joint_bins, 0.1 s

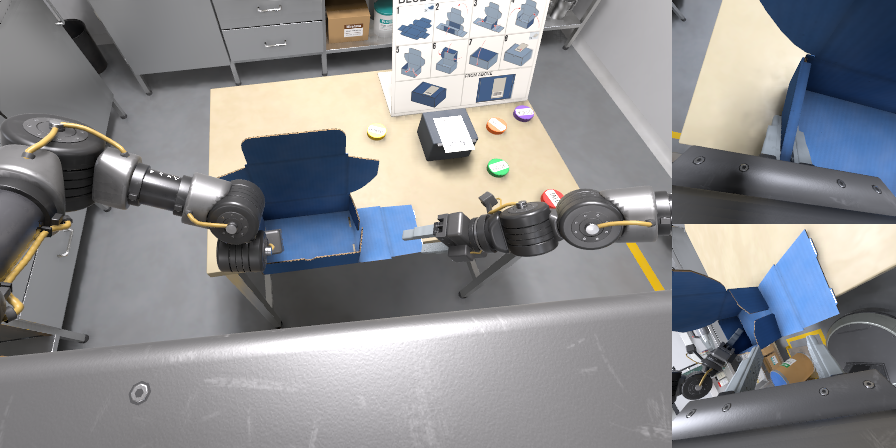R joints 59 62 -112 121 -7 -13 -44, 372 -205 946, 26 67 -70, -18 -68 -71, 62. L joints 68 14 -118 108 -68 -60 9, 439 133 880, 49 3 -87, 6 -100 0, 9. Torso joints 902. Base. Head -6 63. Camera 110 -8 1578, 45 -4 -89, -10 -100 0

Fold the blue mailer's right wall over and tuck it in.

109 127 127 111 152 145 123 143 128 128 128 128 127 128 129 11 128 128 128 128 128 128
